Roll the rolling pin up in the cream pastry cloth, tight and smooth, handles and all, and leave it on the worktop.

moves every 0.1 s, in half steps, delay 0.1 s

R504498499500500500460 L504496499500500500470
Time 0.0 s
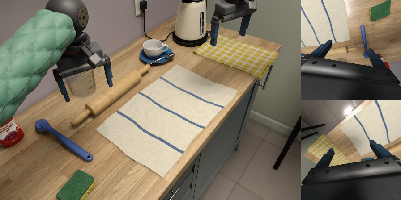C544 R557610431500600500411500454110e682573426 L450613375500600500411500454110e415579255

R507502499500502500460 L505500506500490500500
R510508499500506500460 L507504518503476500500
R514514501500508500460 L510508528506466500500
R514518501500508500460 L511508532506462500500
R517520501500506500500 L511510535504462499500e508484535
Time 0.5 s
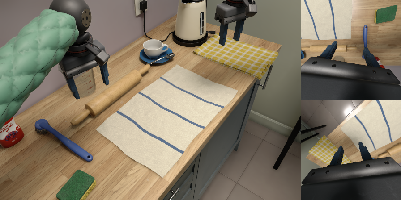C544 R559613431501600500409500458037e683574426 L451614379500600502421501439080e415578258

R517522501500506500500 L512512539504462499500
R520524502501508502500 L513512541506462500500
R520528502501508502500 L512514545506462500500
R523528502500508500500 L513514547506462500500
R523530502500508500500e513516503 L514512545506462500500e514484548
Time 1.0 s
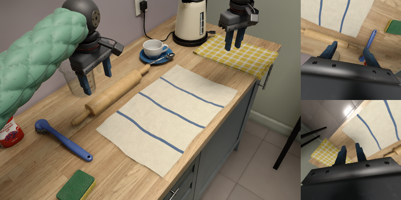C544 R563621432500600500406500465029e689578427 L454619392499600506450505414080e418574267

R524532501500508500500e514516501 L514514545507462499500e516482550
R524530501500508500500e515518503 L514512545507462499500
R524532501500508500500e514520504 L513514547506462500500
R524534504500508500500 L512514545506462500500
R521534503498508501500 L512514545504462499500
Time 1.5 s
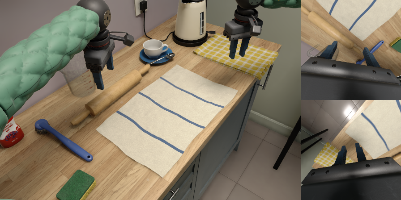C544 R569630433500600500404500472029e695582426 L457623405496599510483510402080e422569277

R520536502500508500500 L510516546504462499500
R520534502500508500500 L512518545506462500500
R517532501500508500500 L510516544506462500500e521488553
R514530498500506500500 L509516542506462500500e522488554
R512528498500506500500 L509518539506464500500e521492553
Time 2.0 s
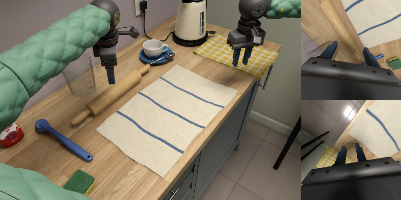C544 R573640434500600500402500479029e699587426 L459628417492599512518513403080e427565289

R510526499500508500500 L507522536507464499500e518498550
R507524499500508500500 L506522532507462499500e519498547
R506522498500508500500 L502522524504462499500e516500544
R504520499500508500500 L501520520504464499500e515500540
R503516497500508500500 L499520514506462500500
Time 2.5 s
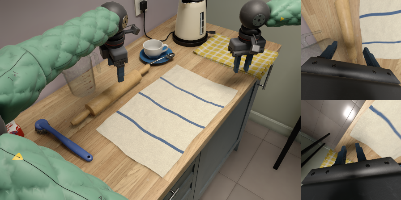C544 R575647434500600500401500486029e701590426 L461635425489598513550517415080e431563297

R500514497501508502500 L498518510506462500500
R500512497501508502500 L497516505506462500500
R500510497500508500500 L497514503506464500500
R500506497 L497510500504472499500e511498522
hold
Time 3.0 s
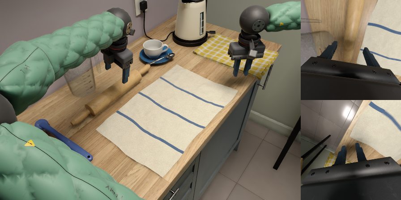C544 R576650434500600500400500492029e702592427 L460640428484598513574521436080e434561300

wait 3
L500498497
hold
R499494496 L500496494
hold
hold
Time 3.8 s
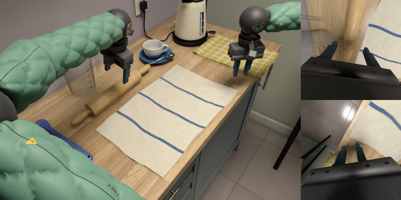C544 R575650434500600500400500492029e702591427 L460640427484598513575521437080e434561300

hold
R498520491e487502506 L494520502
R496542485 L488546505
R494554484 L482566507
R496554485 L484570508e493534535
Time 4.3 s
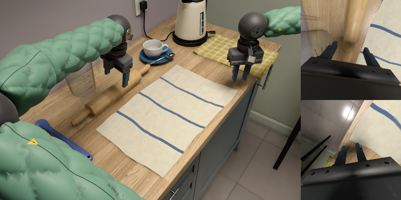C544 R575658432500600500400500492029e701593428 L458648428484598513575521437080e432565302

R498548488 L487568506
R501538492 L491554505
R500526494 L494542502
R500518497 L494528502
L497514500
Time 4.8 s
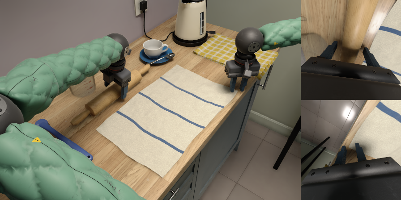C544 R574667430500600500400500492029e700597429 L455662430484598513575521437080e431570306

R500500497
hold
L500496497500498500460
L499496498500498500460
L499496498500500500460
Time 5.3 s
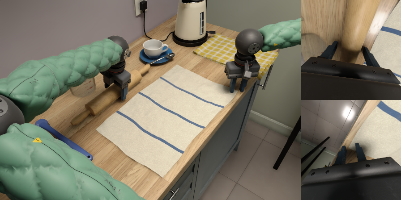C544 R575668430500600500400500492029e700597429 L455663430484598513576521438068e430571306

L500496497500500500460
L500496497500500500490
L500496497500500500490
L500496497500500500490
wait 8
L506472495e509492508
L518450490
L541440481499502498500
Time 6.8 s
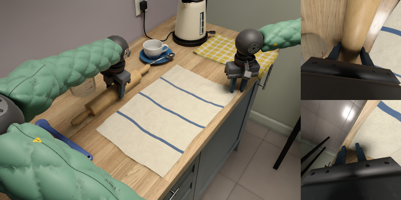C544 R574668431500600500400500492029e700597429 L456661430484598513576520438055e431568305

L565448472496502495500
L586464462495500494500e516482510
L597482457494500492500e517484514
L602494454494502492500e515488518
L602496454494502492500e528474521
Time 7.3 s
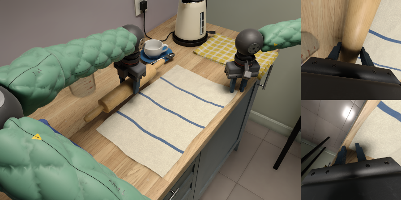C544 R575668430500600500400500492029e700598429 L473652423488599510576515437055e434563304

L603496455494502492500e559436524
L603496455494500492500e583412524
L597502457494500492500e586418527
L584512461494502492500e575442531
L562528469494502492500e551472536
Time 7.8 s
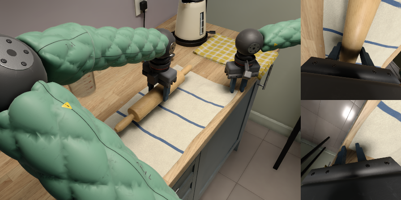C544 R575668430500600500400500492029e700597429 L502654410496600503576505435055e453542307

L539540481494500492500e528498539
L519536489e515508537
L506528495499500498516e512508527
L502512496e508506519
L502500496
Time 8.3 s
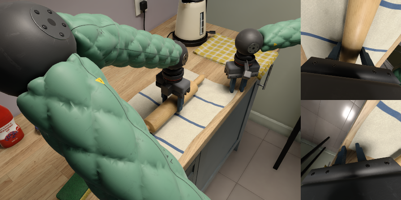C544 R574668431500600500400500492029e700597430 L510663407500600500576500435055e458541312

hold
hold
hold
hold
hold
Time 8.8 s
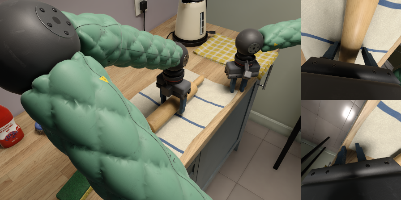C544 R575668430500600500400500492029e700598430 L510663407500600500576500435071e459541312

hold
hold
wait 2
L491470489
L485442479
L479422463
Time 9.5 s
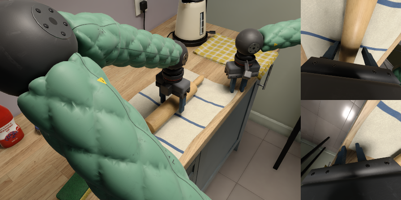C544 R575668431500600499400500492029e700598430 L508657405500600500576500435071e457539307

L479428447502502499500e479486437
L477454423500514500500e468494428
L479484403500528500460e455510425
L481502393500536500460e447522424
L481504390500536500460e446528420
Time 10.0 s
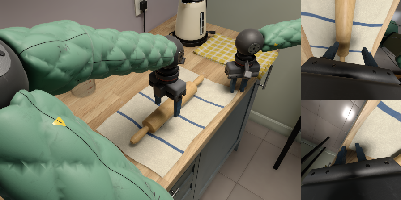C544 R575668430500600500400500492029e700598430 L504648387500600501566501425068e450537289

L480502392498534501471e448532419
L480504389497536500500e448538413
L480502392499536498500e451542411
L481502396500536500500e448552410
L484502406498534501500e436578423
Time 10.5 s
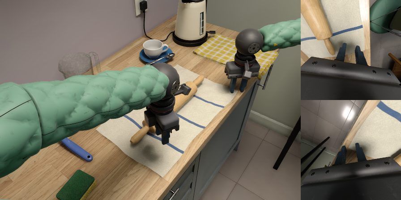C544 R575668430500600500400500492029e700598430 L498649357500600501535501406028e434548257

L487504417498534501500e428604435
L487502435497534500500e435604453
L490500451499534498500e452586467
L497500474500520500500e474546488
L502498490e491516505
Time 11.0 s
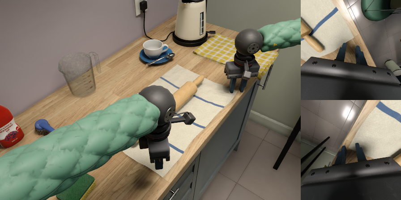C544 R574668430500600500400500492029e700598430 L495651341500600501508501400028e420570243

L504496499498502501500
hold
hold
hold
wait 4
R502500499 L506518500e491516523
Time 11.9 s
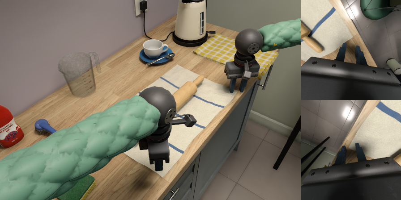C544 R574668430500600500400500492029e700598430 L495650341500600500507500400028e420570243

L511540501e480538538
L514554501e472556547
L513556503e475550545
L508550501e486530536
L506540500e488530529
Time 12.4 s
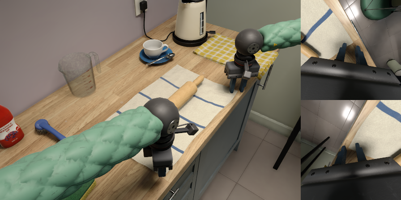C544 R574668430500600500400500492029e700598430 L497662342500600500507500400028e414580252

R503502497 L504526499e485536523
R502502499502500499492 L503518500500500500493e487532519
R499502498 L501510502
R497502497500500500484 L501502502500500500485
R496502498 L501502502
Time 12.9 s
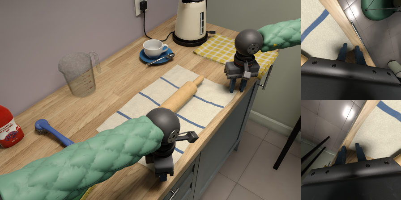C544 R574668430500600500400500492014e699598430 L498668343500600500507500400014e412586255

R497502500500500500494 L501502502500500500493
R497502500499500498494 L500502503500500500494
R499502498499500498495 L500502503500500500495
hold
hold
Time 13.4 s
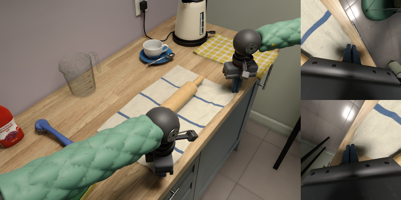C544 R573668430500600499400500492002e698597430 L498668344500600501507501400002e412586255

hold
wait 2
R497482500e490488501 L500482503
R493458501e486478499 L498460507
R488436505e483474499 L493438511
R482424510e477472501 L487424513
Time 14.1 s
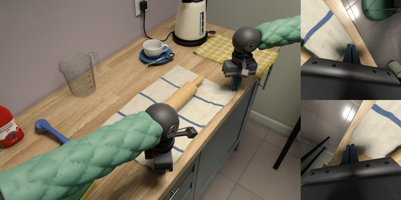C544 R571663431500600499400500492002e697593430 L497663345500600500507500400002e413584254

R471418522e466466503 L474416522
R460418533 L460416533
R446428545 L448430546
R434442555 L435442557e504490515
R429468562 L428466560e502494522
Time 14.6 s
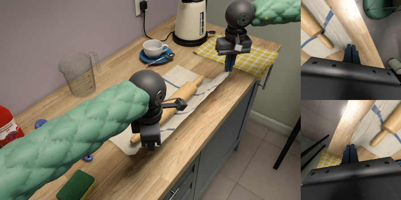C544 R563644438500600499400500492002e688586430 L489644352500600501507501400002e414580251

R426486564 L425486566e500502531
R429516562 L428516563e495512535
R437540555 L437540555e494518539
R454564541 L452562540e491522533
R474574525 L475574523
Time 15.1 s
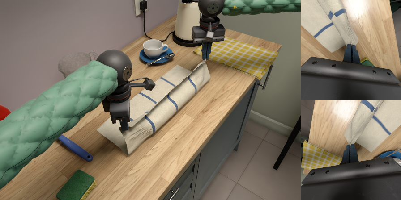C544 R542646455501600499400501492002e666587436 L468646370501600500507500400002e413583257

R496568501 L500566506
R511556488e495526509 L515556493
R513542487 L515540490
R506528492 L509528495
R502516499 L503516500
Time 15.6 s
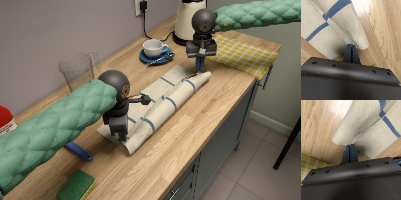C544 R541662455500600500400500492002e666593438 L468662371500600501507501400002e412588259

hold
hold
hold
hold
R503498497
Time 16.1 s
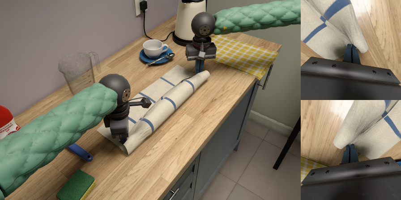C544 R541663456500600500400500492002e666593438 L468663371500600501507501400002e412588260

R504498499 L504498499
R506500498
hold
R504498499
hold
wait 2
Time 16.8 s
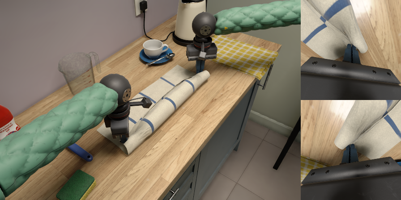C544 R541664455500600499400500492002e666593438 L468663371500600501507501400002e412588260

R502496499501500502518 L502494499498500501518
R503490500 L502490499
R503472503 L500474497
R503452503 L497456497e505486503
R501438492500502500500 L506440500500498500500e508476506
R497436474500504500519 L521438506500496500519e513468518
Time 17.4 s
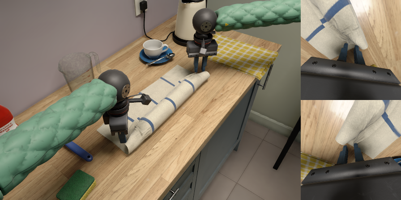C544 R541657456500600500400500492020e667590437 L468657371500600500507500400020e413585259

R489456444500510500500 L550454516500490500500
R483480415500514500500e475478495 L577476524500486500500
R483494405500516500500e471478496 L590492529500484500500
R484498406500516500500e469482497 L587496526500484500500
R484498412500518500500 L580498521500484500500
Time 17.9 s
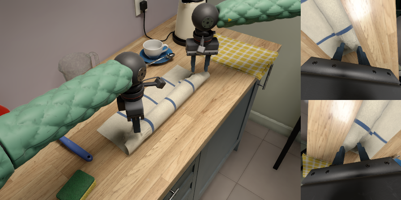C544 R537650438500600500400500503039e663583435 L484650377500600500518500402039e418574272

R485498423500518500500 L569498517500482500500
R488498439498518501500 L555498516500482500500
R494496455498516501500 L542496512500484500500
R498496476 L526496507
R501496492
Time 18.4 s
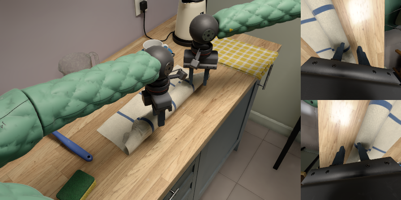C544 R534650422500600500402500519039e659579434 L498650381500600500533500405039e424568283

L502498499502500499500
R502498499500500500500 Le502500506
hold
hold
R504496499
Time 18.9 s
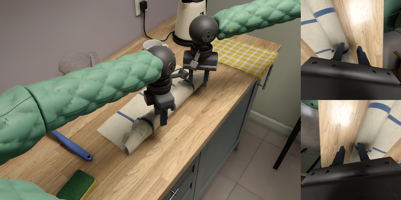C544 R534650421500600500402500519039e659580434 L498650381500600500533500406039e424568283

hold
hold
R503496500
hold
R502496499
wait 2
R495512507e483508504 L495510504
R487524513 L490522506
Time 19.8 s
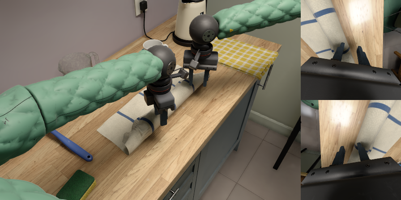C544 R533651422500600500402500519039e658580434 L498650381500600500533500405039e424568283

R488524510 L490524506
R494516505 L494516505
R489504509 L489506509
R481500518 L480500517
R471502527 L471500527
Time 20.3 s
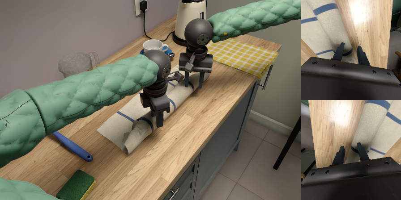C544 R529654425500600500402500519039e654582435 L494654384500600500533500406039e422571284

R463502534 L463502534
R461502535e453510506 L460502533e500510521
R463502534 L460502533
R464502532 L463502534
R464502532 L464500532
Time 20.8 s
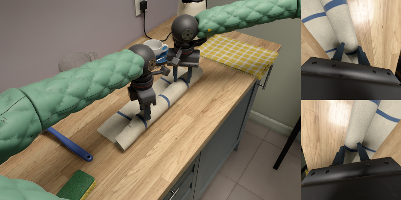C544 R519654434500600500402500519039e645583436 L484654393501600500533500406039e422573286

R464498532 L464498532
R463498534 L463500534
R463502534 L461502535e503510526
R464504532e453514500 L463504534
R469504529 L469506529
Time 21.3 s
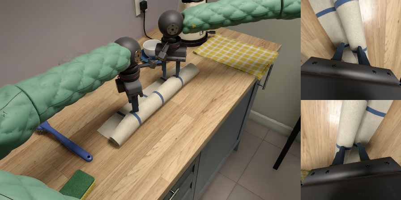C544 R510654442501600500402501519039e636585436 L475653401501600499533499406039e422575288

R475506523 L477504522
R484504516 L484502516
R492502509 L492502509
R498500504 L498498504
R501496502 L500494500
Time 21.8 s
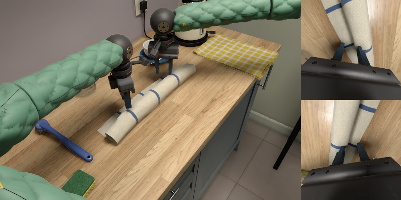C544 R504654447501600500402501519039e630586436 L469654406501600500533499405039e422576291

R503488500 L502488499
R506478498 L505478496
R518472485 L518472485
R534474469 L535474470
R546484461 L546484461e505488496
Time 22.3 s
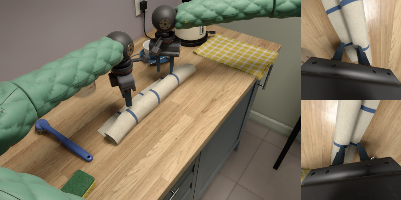C544 R507650444500600500402500519039e634583435 L472650403500600500533500405039e422574288

R551494458 L550494460
R546500464e527498501 L546500464
R534500472 L534500472
R518500485 L519500482
R508500494
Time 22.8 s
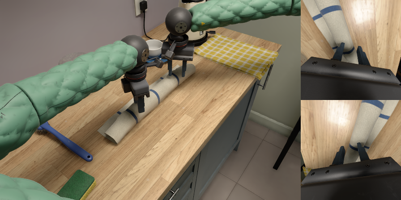C544 R517650436500600500402500519039e643581435 L481650395500600500533500406039e422572285

hold
hold
R504508499 L507508499
R504518499 L507518499
R503520500 L504520502
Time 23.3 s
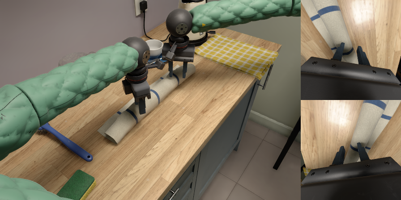C544 R517651436500600500402500519039e643582435 L482651395500600500533500405039e422572286

R498514504 L498514504
R486506512 L487506513
R475502521 L475502521
R466502531 L465502530e503508526
R460502536 L460504536
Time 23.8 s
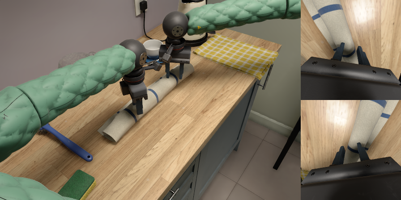C544 R512654440500600500402500519039e638584436 L477654399500600500533500405039e422574288

R457504539 L457504539
R458502540 L457502539
R458500538e441516498 L458500538
R460498536e441514495 L460498536
R458500538 L458500538
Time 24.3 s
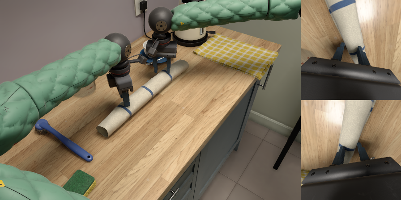C544 R500654450500600500402500519039e626586435 L465654410500600500533500405039e422577292

R461502538 L460502536e506512532
R466502534 L464502532
R472504526 L472504526
R480506520 L480506520
R487506513 L487506513
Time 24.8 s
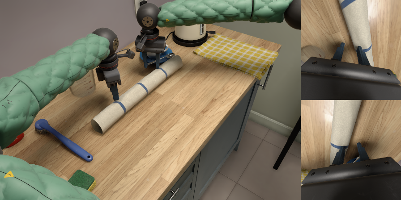C544 R491654458501600500402501519039e616589434 L456654417501600499533499405039e423578297

R496506508 L495504507
hold
hold
hold
R503498500 L503498500
R503494500 L503494500
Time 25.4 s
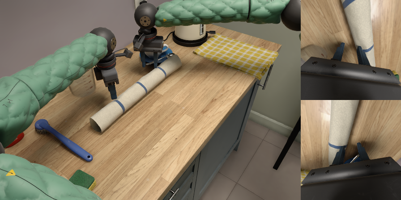C544 R490654459500600500402500519039e615590434 L455654418500600500533499405039e423579297

R500494503 L500494503
R498494504 L497494503
R498498504 L497496503
R500498503 L498498501
R500498500
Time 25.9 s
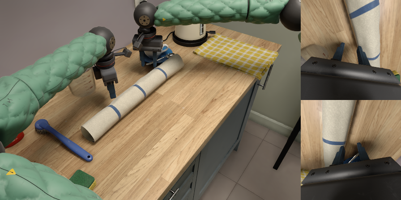C544 R489654460500600500402500519039e614590434 L454654419500600500533500405039e423579297

hold
hold
hold
R503480500 L502480499
R504460499 L503460497e507492512
R512442498 L505442491e509482505
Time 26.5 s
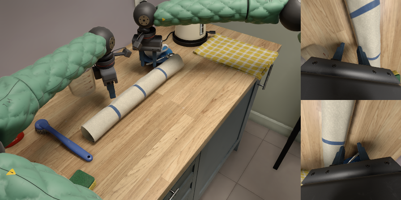C544 R489652461500600500402500519039e614588433 L454652419500600500533500406039e423577297

R524434498500500500540 L508434478500500500540
R551438499500500500540 L511440451500500500540
R576454497500500500540e552484506 L514452426498500501540
R591460499500500500540e569486507 L515460412498500501540
R595464498500500500535e575490508 L517462408500500500535e484498435
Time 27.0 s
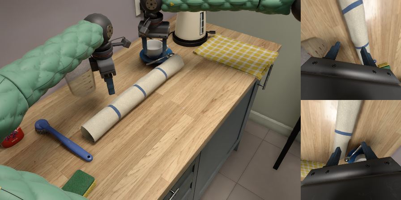C544 R501638460500600500402500519079e628581433 L456638408500600500533500405086e421573283

R595468498e573496506 L518466409e484502435
R592470498e572498505 L516470411e486506436
R582472499e562500503 L514474418e488510445
R575474500e554500502 L512476427e491510452
R561480498 L511478441
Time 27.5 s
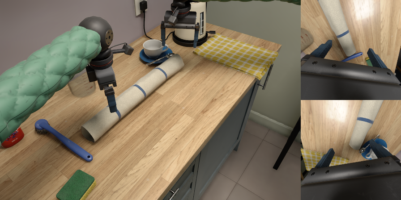C544 R522631460500600501402499519110e647578434 L459631387500600501533501405110e418573266

R546484498 L510484455
R526490499 L508490475
R510496499
R504498499
hold
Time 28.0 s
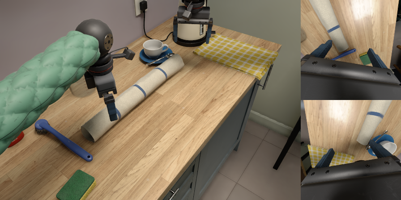C544 R531628460500600500402500519110e656577433 L461628377500600500533500405110e417575258

hold
L503494497
hold
hold
hold
